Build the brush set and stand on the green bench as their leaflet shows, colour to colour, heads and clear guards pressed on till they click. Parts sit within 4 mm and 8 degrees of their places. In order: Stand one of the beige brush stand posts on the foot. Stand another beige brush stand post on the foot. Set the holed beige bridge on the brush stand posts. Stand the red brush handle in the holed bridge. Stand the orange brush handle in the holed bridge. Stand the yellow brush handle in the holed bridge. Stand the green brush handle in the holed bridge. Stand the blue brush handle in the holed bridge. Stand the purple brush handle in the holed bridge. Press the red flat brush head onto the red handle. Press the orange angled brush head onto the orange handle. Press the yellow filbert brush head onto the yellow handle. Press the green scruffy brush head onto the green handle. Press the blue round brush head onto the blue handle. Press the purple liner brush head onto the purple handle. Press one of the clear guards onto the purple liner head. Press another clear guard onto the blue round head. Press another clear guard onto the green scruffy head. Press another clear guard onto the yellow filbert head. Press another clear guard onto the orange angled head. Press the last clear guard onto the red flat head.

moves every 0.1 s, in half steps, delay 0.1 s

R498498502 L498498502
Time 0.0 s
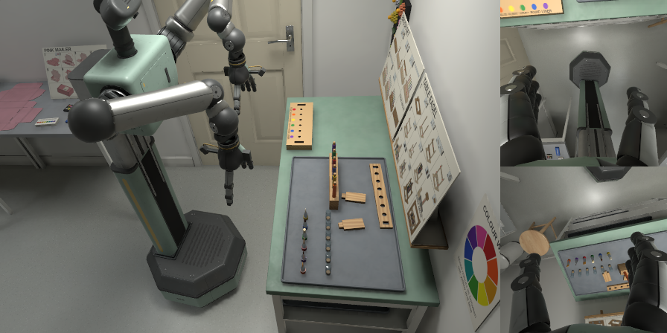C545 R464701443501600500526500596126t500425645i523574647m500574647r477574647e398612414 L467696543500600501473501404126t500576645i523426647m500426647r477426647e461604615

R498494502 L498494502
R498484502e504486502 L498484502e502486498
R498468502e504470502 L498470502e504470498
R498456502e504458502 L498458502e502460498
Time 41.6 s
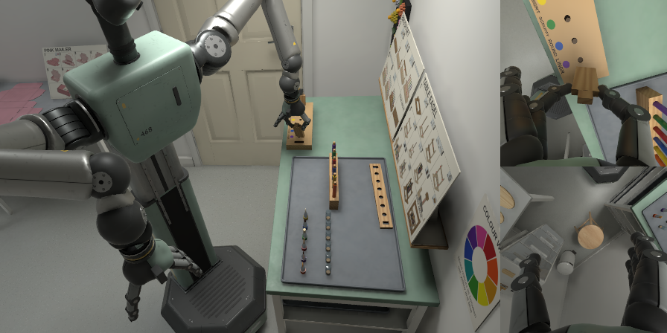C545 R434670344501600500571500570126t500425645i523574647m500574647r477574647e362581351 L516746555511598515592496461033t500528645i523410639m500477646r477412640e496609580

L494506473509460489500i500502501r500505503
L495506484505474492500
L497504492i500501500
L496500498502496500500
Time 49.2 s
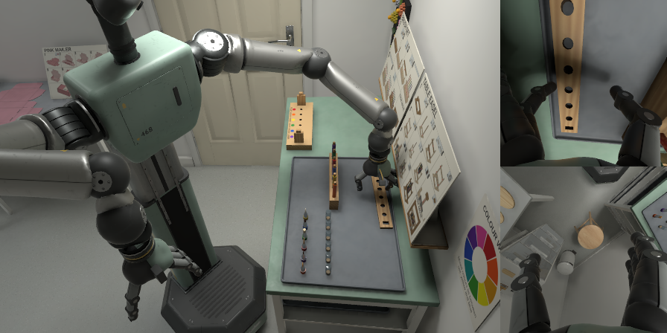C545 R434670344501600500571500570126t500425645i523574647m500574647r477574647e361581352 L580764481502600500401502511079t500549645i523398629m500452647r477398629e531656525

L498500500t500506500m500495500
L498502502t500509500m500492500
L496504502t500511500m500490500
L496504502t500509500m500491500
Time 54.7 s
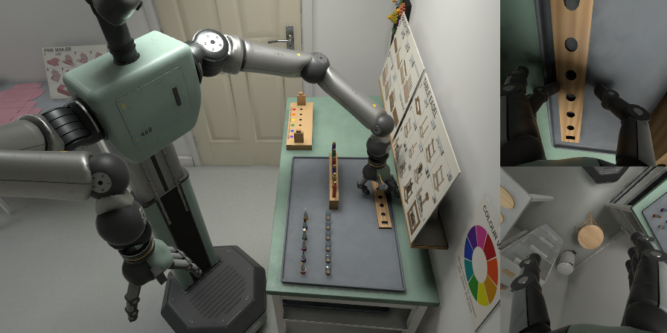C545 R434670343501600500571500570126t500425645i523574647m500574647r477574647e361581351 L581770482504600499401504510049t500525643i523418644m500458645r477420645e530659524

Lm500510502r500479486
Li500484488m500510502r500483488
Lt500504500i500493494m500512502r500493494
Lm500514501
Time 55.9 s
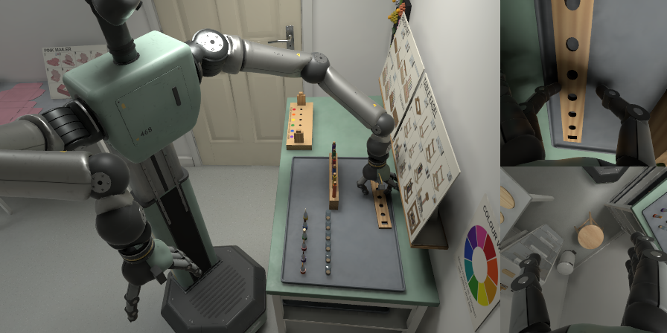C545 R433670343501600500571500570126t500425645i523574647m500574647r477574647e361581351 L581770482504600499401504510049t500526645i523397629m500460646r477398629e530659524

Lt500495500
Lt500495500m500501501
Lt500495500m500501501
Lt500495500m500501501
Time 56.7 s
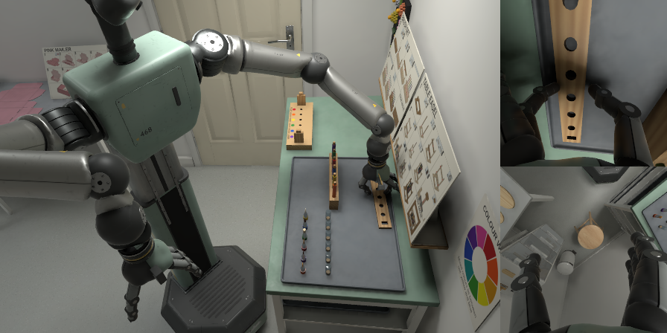C545 R433670343501600500571500570126t500425645i523574647m500574647r477574647e361581351 L580770482504600499401504510039t500515645i523397629m500458645r477398629e530659524

Lt500495500
Lt500495500
Lt500495500
Lt500499500
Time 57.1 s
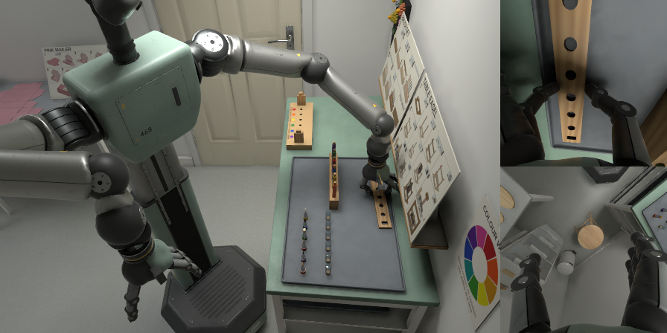C545 R433670343501600500571500570126t500425645i523574647m500574647r477574647e361581351 L580770482504600499401504510034t500509645i523397629m500457645r477398629e530659524

Lt500496498i500502502m500509501r500501502
Lt500493496i500506505m500515500r500504504
Lt500490495i500506505m500519499r500506505
Lt500495497i500506505m500512500r500506505
Lt500497499i500506505m500509501r500506505
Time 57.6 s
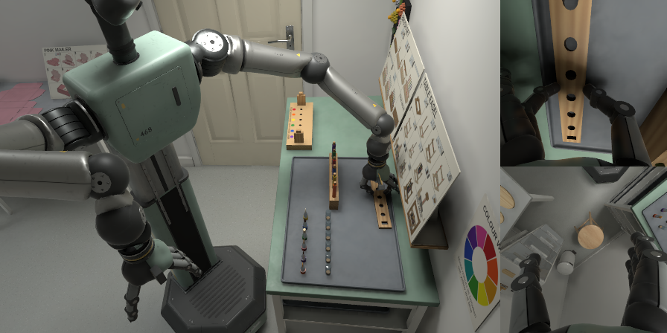C545 R433670343501600500571500570126t500425645i523574647m500574647r477574647e361581351 L580770482504600499401504510031t500507644i523403634m500458645r477403634e530659524

Li500506505r500506505
Li500503502r500503502
L500500502500500500500i500499499r500499499
hold
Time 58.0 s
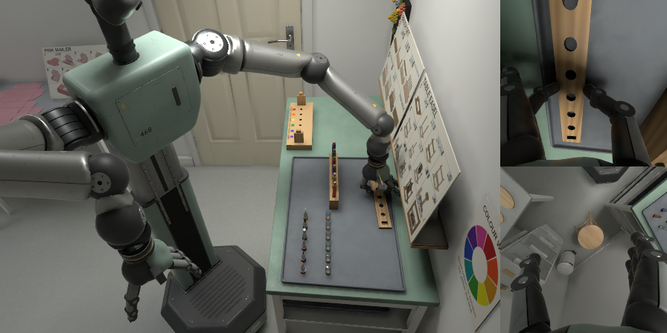C545 R433670343501600500571500570126t500425645i523574647m500574647r477574647e361581351 L581770482504600499401504510031t500508644i523409639m500459646r477409639e530659524

L498502502
Lt500496499i500495496m500508500
L498498502500500500500
hold
Lt500495498m500508499
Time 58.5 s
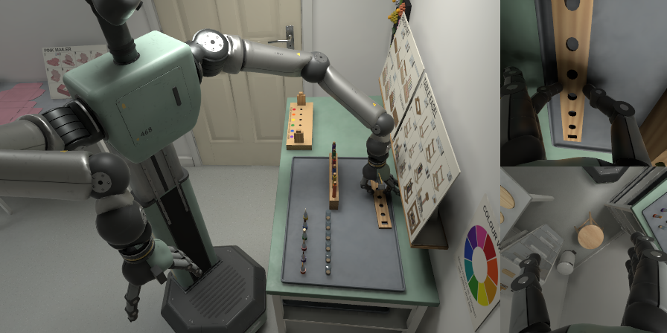C545 R434670343501600500571500570126t500425645i523574647m500574647r477574647e361581351 L581770482505600499401505510027t500507644i523409638m500462646r477408638e530658525

Lt500495498i500496497m500509499
L498498502t500494498i500497498m500511499r500498498
Lt500495498i500498499m500512498r500499499
Lt500495498i500500499m500513498r500499499
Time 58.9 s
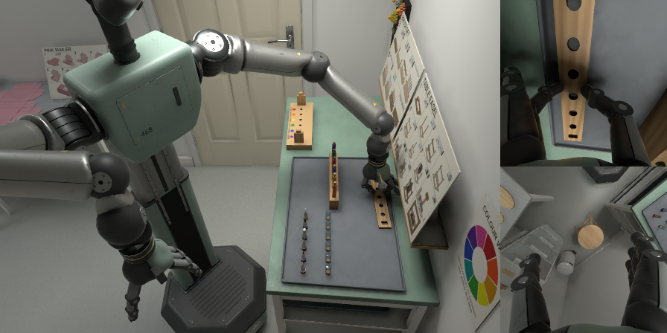C545 R434670344501600500571500570126t500425645i523574647m500574647r477574647e361581352 L581769482504600499401505510023t500504643i523407638m500463647r477409639e530658525

Lt500494497i500502501m500514497r500499499
Lt500493497i500504503m500516497r500499499
L494502501t500496498i500503502m500515498r500496497
L492512501501500506500t500508501i500497498m500511499r500492494
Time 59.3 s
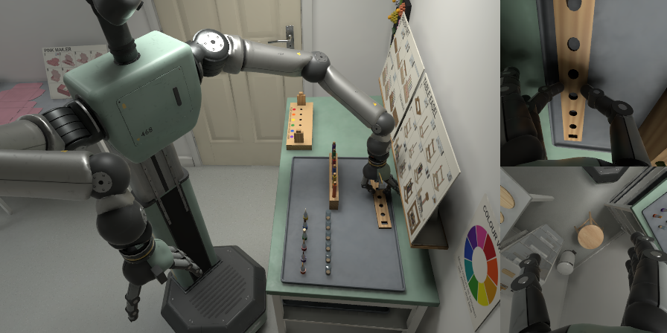C545 R434670344501600500571500570126t500425645i523574647m500574647r477574647e361581352 L581769482504600499401504510023t500504643i523409639m500463647r477413641e530658525

L490516503501500508500t500521502i500491493m500506500r500486489
L488516503t500527502i500488491m500504500r500488491
L488516503501502506500t500527502i500492494
L490516503501502508500t500518500i500496496m500505501
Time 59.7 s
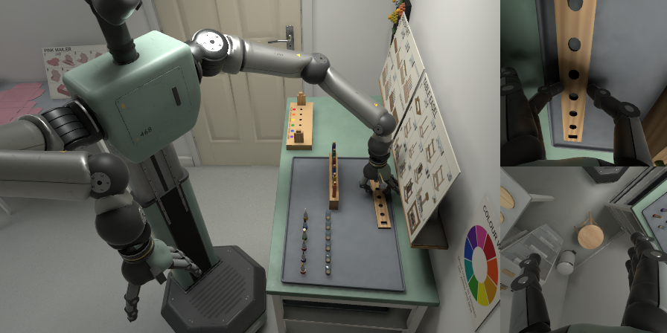C545 R433670343501600500571500570126t500425645i523574647m500574647r477574647e361581351 L581770482503600499401503510042t500522645i523402633m500463645r477404635e531659523

Lt500509500i500496496m500506502r500496496
L490516503501500508500m500507502r500496497
Lt500501500m500508502r500496496
Lr500496497
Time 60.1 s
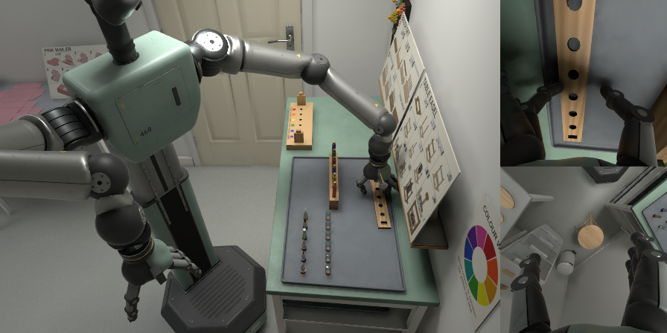C545 R433670343501600500571500570126t500425645i523574647m500574647r477574647e361581351 L581770482501600499400502510053t500534645i523398629m500463645r477400631e531659522

Lm500509502
hold
L490518503501502508500m500510502
Lm500510502
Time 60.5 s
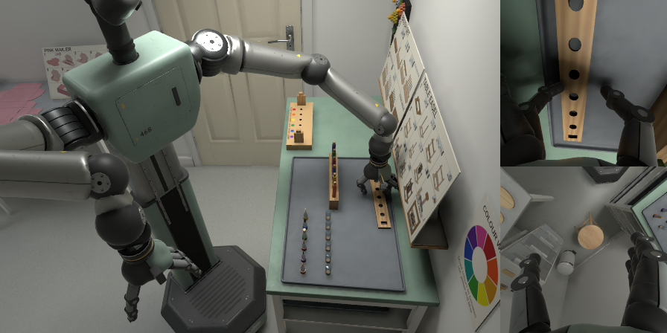C545 R433670343501600500571500570126t500425645i523574647m500574647r477574647e361581351 L581770482502600499400502510052t500534645i523397629m500465646r477398630e531659521

hold
Lt500497500m500502501r500499499
Lt500495500m500500501
hold
Lt500495500m500500501
Lt500495500m500500501
Lt500495500m500500501
L490516503t500495500m500499502
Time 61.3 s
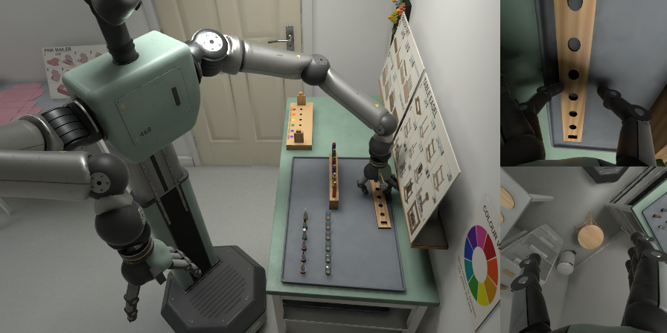C545 R433670343501600500571500570126t500425645i523574647m500574647r477574647e361581351 L581770482501600500400501510047t500528645i523397629m500463645r477399631e531659521

Lt500495500
Lt500495500
Lt500495500
Lt500495500
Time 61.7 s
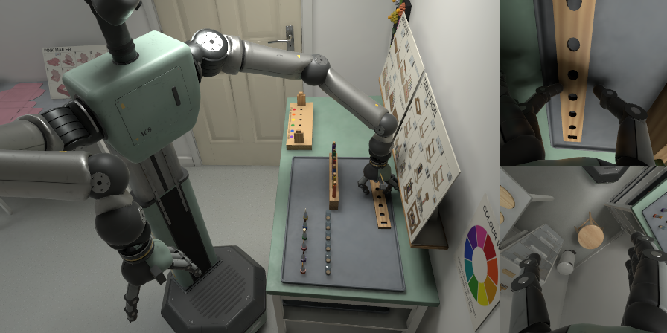C545 R433670343501600500571500570126t500425645i523574647m500574647r477574647e361581351 L581770482501600500400501510042t500522645i523397629m500462644r477399631e531659521

Lt500495500
Lt500495500
Lt500495500
Lt500495500
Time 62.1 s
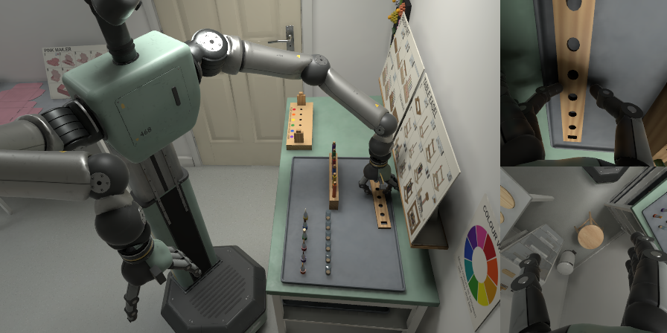C545 R433670343501600500571500570126t500425645i523574647m500574647r477574647e361581351 L581770482501600500400501510037t500517645i523397629m500462644r477399631e531659521

Lt500495500
Lt500495500
Lt500495500
Lt500495500
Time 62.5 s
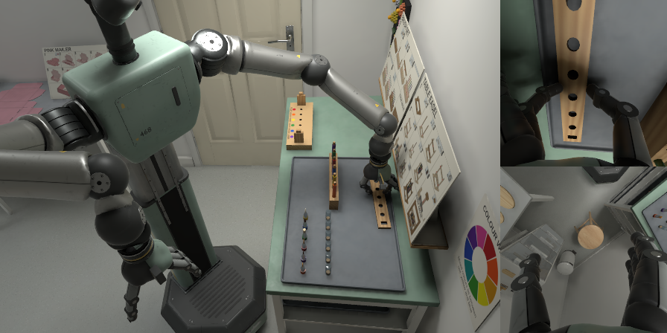C545 R433670343501600500571500570126t500425645i523574647m500574647r477574647e361581351 L581770482501600500400501510032t500512645i523397629m500462644r477399631e531659521

Lt500499499m500503502
L492516503t500495497i500503503m500510501r500501500
Lt500492496i500506505m500516500r500504503
Lt500491496i500506505m500518499r500506505
Li500506505r500505504
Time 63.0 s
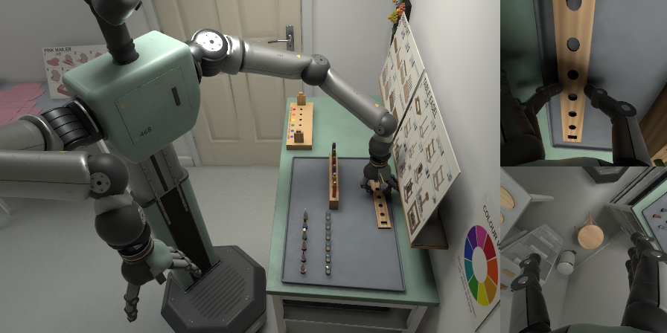C545 R433670343501600500571500570126t500425645i523574647m500574647r477574647e361581351 L581770482501600500400501510027t500508643i523401632m500463645r477405635e531659521

Li500506505r500504503
Li500507505
Li500507505r500503502
L500500502500500500500i500507504
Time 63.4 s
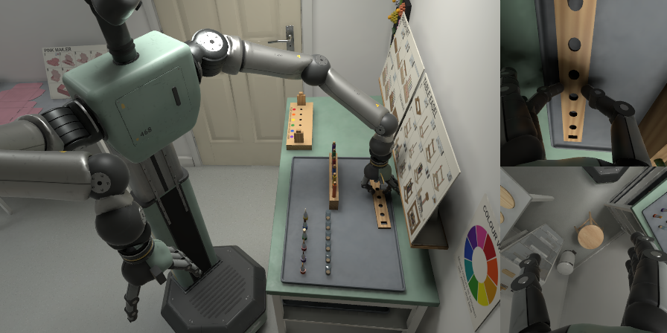C545 R433670343501600500571500570126t500425645i523574647m500574647r477574647e361581351 L581770482501600500400501510024t500505642i523409638m500464645r477409639e531659521

Li500507504
Lr500501501
Li500505503r500502501
L498498502500500500500i500505502r500501501
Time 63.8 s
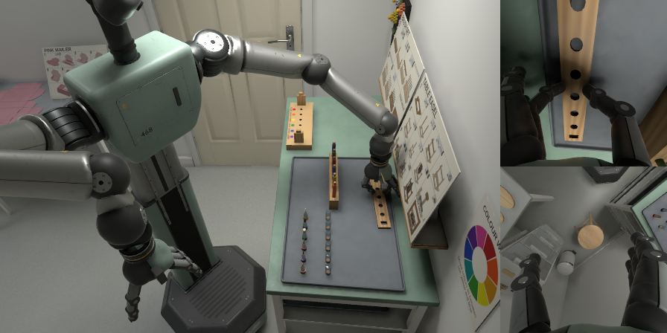C545 R434670344501600500571500570126t500425645i523574647m500574647r477574647e361581352 L582769482501600499400501510023t500507643i523416642m500466646r477411640e531659522

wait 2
Li500502501
L496498500
L494504501500500502500t500496498i500499500m500513498r500497498
L488514503501502506500t500507500i500490495m500508499r500492494
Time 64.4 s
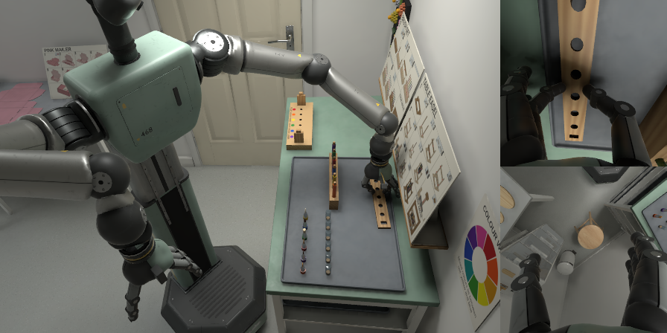C545 R434670344501600500571500570126t500425645i523574647m500574647r477574647e361581352 L582769482501600499400501510023t500507644i523422645m500466646r477413641e531659522

L486520503501502508500t500519501i500484490m500503500r500486490
L486520503501500508500t500524502i500484490m500501501
Lt500525502i500487491r500490492
L488518503501502508500t500515501i500490492m500503503r500493494
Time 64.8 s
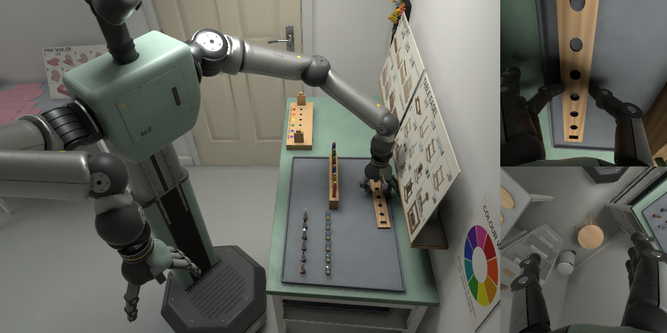C545 R433670343501600500571500570126t500425645i523574647m500574647r477574647e361581351 L581770482499600499400499509042t500524645i523405635m500465644r477403634e531660520

Lr500496496
L488520503501502510500t500503500
Lm500504504
L488520503m500505504
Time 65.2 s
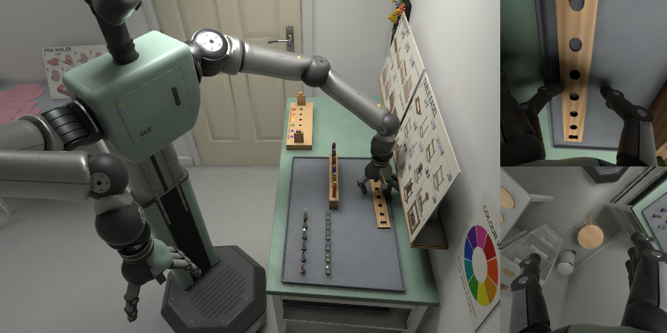C545 R433670343501600500571500570126t500425645i523574647m500574647r477574647e361581351 L581770482498600499401498510052t500535645i523398629m500465645r477399630e531660519

Lm500505504
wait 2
Lt500496500m500500502
Lt500495500m500500501
Lt500495500m500499501
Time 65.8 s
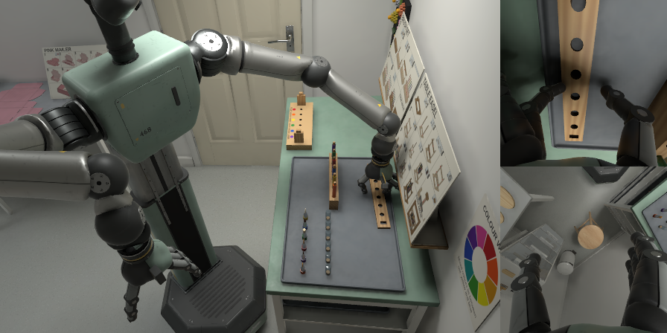C545 R433670343501600500571500570126t500425645i523574647m500574647r477574647e361581351 L581769482498600499400499510050t500534645i523397629m500466646r477398629e531660519

Lt500494499
Lt500494500m500499502
Lt500495500
Lt500495500
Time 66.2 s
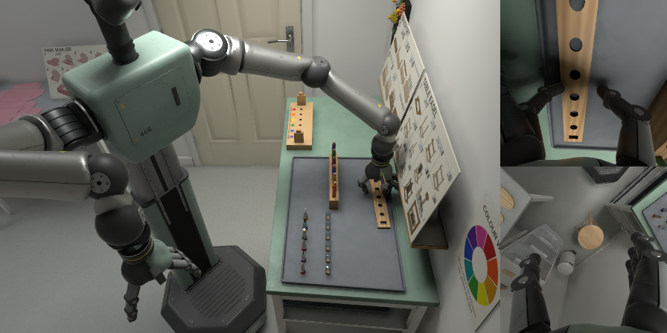C545 R433670343501600500571500570126t500425645i523574647m500574647r477574647e361581351 L581770482498600499401498510045t500527645i523397629m500465644r477398629e531660518

Lt500495500
Lt500495500m500499503
Lt500495500
Lt500495500
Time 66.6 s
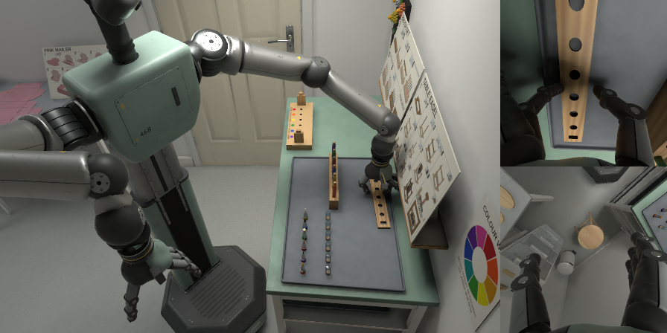C545 R433670343501600500571500570126t500425645i523574647m500574647r477574647e361581351 L581770482498600499401498510040t500522645i523397629m500464644r477398629e531660518

Lt500495500
Lt500495500
Lt500495500
Lt500495500
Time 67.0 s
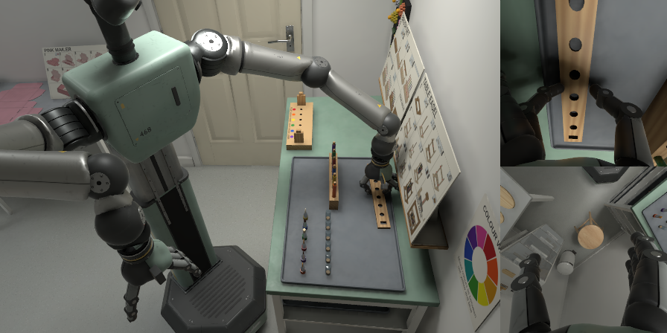C545 R433670343501600500571500570126t500425645i523574647m500574647r477574647e361581351 L581770482498600499401498510034t500516645i523397629m500464644r477398629e531660518

Lt500495500
Lt500495500
Lt500499500
Lt500497498i500502501m500506502r500501501
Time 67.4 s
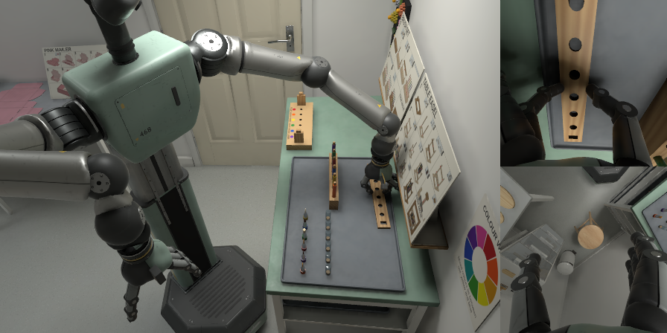C545 R433670343501600500571500570126t500425645i523574647m500574647r477574647e361581351 L581770482498600500401498510030t500512645i523398629m500464644r477398629e531660518

Lt500493496i500506505m500512500r500504504
Lt500490495i500506505m500517499r500506505
Li500506505r500506505
Lt500495498i500506505r500506505
Li500507505r500507505
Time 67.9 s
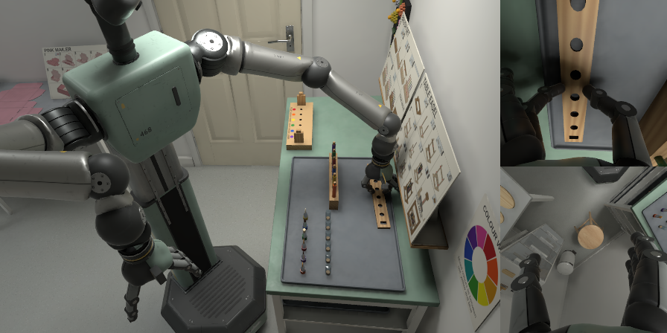C545 R433670343501600500571500570126t500425645i523574647m500574647r477574647e361581351 L581770482498600499401498510024t500507642i523405635m500465644r477404635e531660518

Li500507504
Li500507504r500506504
Li500507504r500507504
L486514503502502504500t500498499i500504502m500513500r500505503
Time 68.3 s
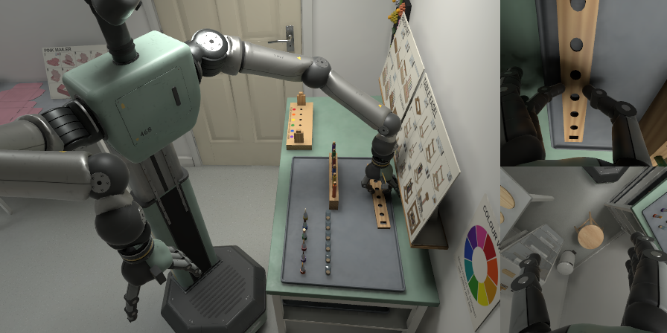C545 R433670343501600500571500570126t500425645i523574647m500574647r477574647e361581351 L581770482498600499401498510024t500507642i523414641m500465644r477412640e531660518

L486504503502500500500t500515503i500495497m500503502r500496497
L486496503500500498500t500534504i500485490m500491503r500487491
L490490501500500496500t500539503i500484489m500484502r500487491
L492488501500500496500t500532500i500488491m500482501r500489491
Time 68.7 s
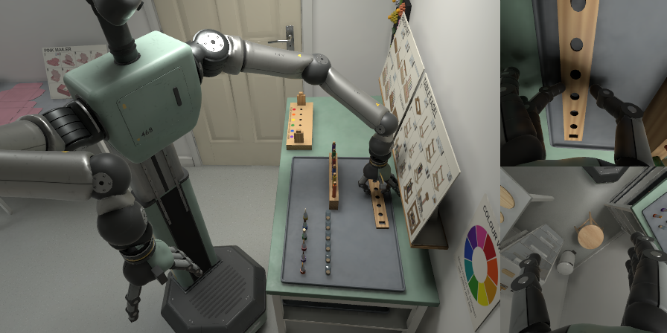C545 R434670344500600500571500570126t500425645i523574647m500574647r477574647e361581352 L580769482501600500400501510055t500532646i523403634m500459647r477404634e531659523

L494492499t500520499m500490500
Li500498498m500497500
Lt500505499
Lr500499499
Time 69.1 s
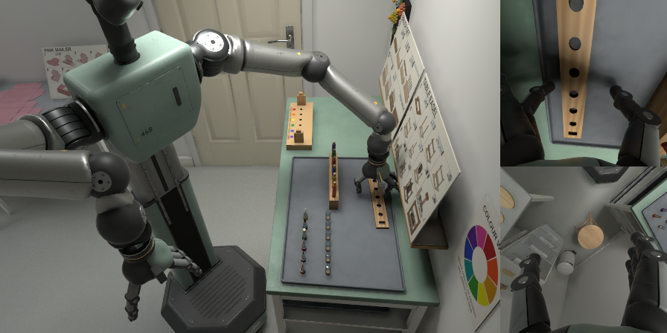C545 R434670344501600500571500570126t500425645i523574647m500574647r477574647e361581352 L580768482502600500400502510083t500550645i523398629m500450647r477398629e531658524

hold
hold
hold
hold
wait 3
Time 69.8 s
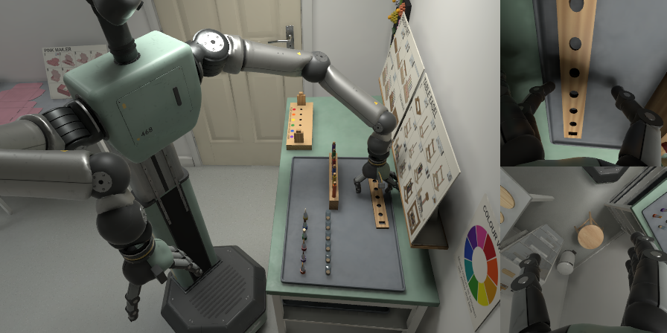C545 R434670344501600500571500570126t500425645i523574647m500574647r477574647e361581352 L580768482502600500400501510084t500551645i523398629m500450647r477398629e531658524

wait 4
L496506500
L496514500
L496514502
L498510502
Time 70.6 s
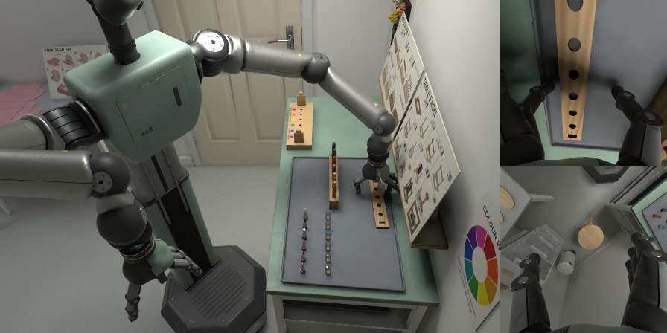C545 R434670344501600500571500570126t500425645i523574647m500574647r477574647e361581352 L580770482501600500400501510084t500551645i523398629m500450647r477398629e530659523

L498506500
hold
hold
hold
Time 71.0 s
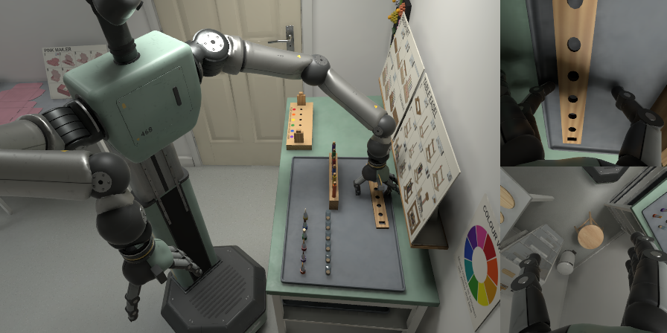C545 R434670344501600500571500570126t500425645i523574647m500574647r477574647e361581351 L580771482501600500400501510084t500551645i523398629m500450647r477398629e530660522

Lt500498501m500501500
Lt500494500m500505499
Lt500491500m500508500
Lt500488500m500510500
Lm500511500
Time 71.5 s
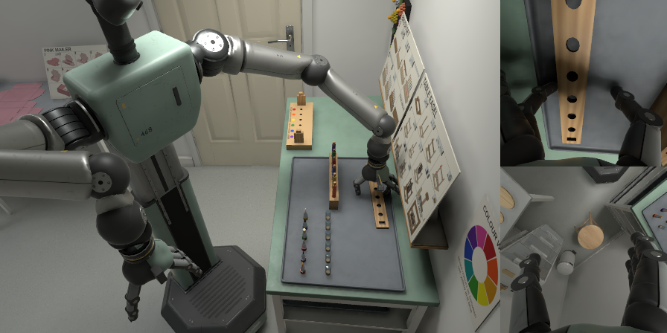C545 R434670344501600500571500570126t500425645i523574647m500574647r477574647e361581351 L579771482501600500401501510074t500547645i523398629m500456647r477398629e530660522

Lt500491500m500511500
Lt500492500m500505500
Lt500495500m500498500
L498502502i500501501m500507499r500501501
